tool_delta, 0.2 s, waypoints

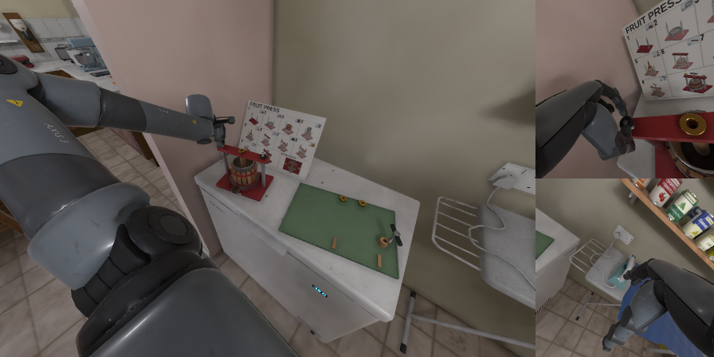R 586 227 -47, 0 100 0, 67 0 75, 96, tips 17 -13 122, 29 106 123, 6 107 125, -18 107 121. L -192 398 637, 2 100 8, 10 7 -99, 8, tips 18 -28 108, 25 -61 109, 6 -45 64, -14 -43 57. Base. Head 42 43. Camera 592, 0 69 73, 100 0 0

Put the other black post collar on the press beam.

R500500500 L500500506500500500492t501494497i499507496m500500500r500500500
